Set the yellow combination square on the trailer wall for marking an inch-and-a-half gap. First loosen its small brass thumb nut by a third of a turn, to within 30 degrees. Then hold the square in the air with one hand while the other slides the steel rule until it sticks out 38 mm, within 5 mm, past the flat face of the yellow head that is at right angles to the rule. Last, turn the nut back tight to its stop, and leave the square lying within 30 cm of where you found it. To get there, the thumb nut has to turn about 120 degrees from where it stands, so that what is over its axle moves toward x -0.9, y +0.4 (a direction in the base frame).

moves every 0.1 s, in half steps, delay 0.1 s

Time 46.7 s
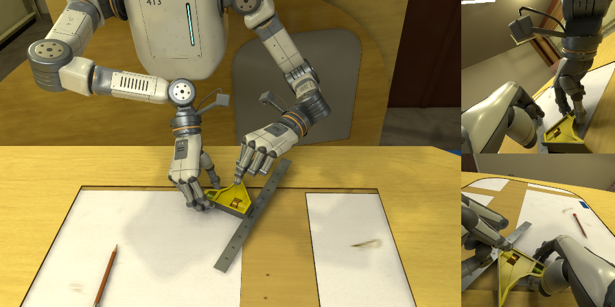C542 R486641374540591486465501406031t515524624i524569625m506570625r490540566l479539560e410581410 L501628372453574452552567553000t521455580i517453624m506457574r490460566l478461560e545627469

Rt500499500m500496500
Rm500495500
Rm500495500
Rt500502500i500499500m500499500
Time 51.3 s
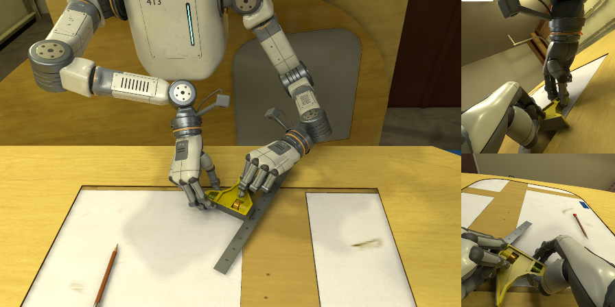C542 R486642374540590485465500407023t517528624i524568625m507564624r490543556l478542551e410581411 L502638373449574456554567552000t521456580i519459622m506457574r490460566l478461560e542629469

L488484477i499499501
L486498476i499497501
L490504484
L494502492
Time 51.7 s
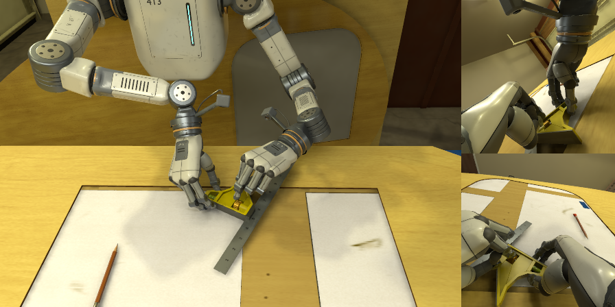C542 R486642374541590485465500406023t517528624i524568625m507564624r490543556l478542551e410581411 L500636369450574456554567552000t521457580i518456623m506457574r490460566l478461560e542629465

L500500497i499498501
hold
hold
Li500497501
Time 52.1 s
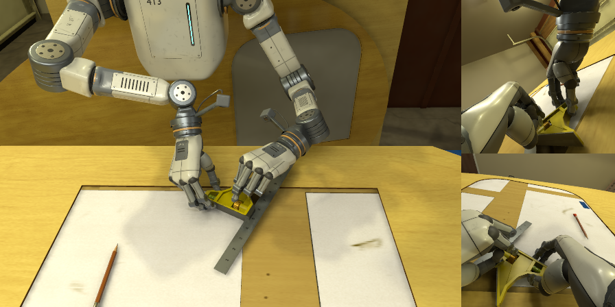C542 R486642374541590485465500406023t517528624i524568625m507564624r490543556l478542551e410581411 L499636369450574456554567552000t521456580i518453624m506457574r490460566l478461560e541629465

hold
L501502498
Rt500541479m499482493
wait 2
L501502498
L502512501500498500500
L502522501500496500500
